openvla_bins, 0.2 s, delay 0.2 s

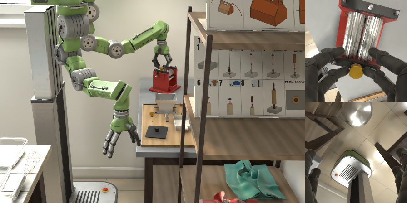R -127 194 1511, -1 92 40, -76 25 -60, 126, tips 18 -74 147, 18 74 147, -18 74 147, -18 -74 147. L 61 -224 2275, 4 86 51, 94 14 -31, 38, tips 18 27 147, 18 -27 147, -18 -20 144, -18 20 143. Base. Camera 869, 2 -92 -40

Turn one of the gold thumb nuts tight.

128 128 128 128 128 128 255 128 128 128 128 128 128 128 128 128 128 128 128 123 129 128 129 48 93 76 128 128 128 128 128 128 128 125 130 128 131 129 128 128 128
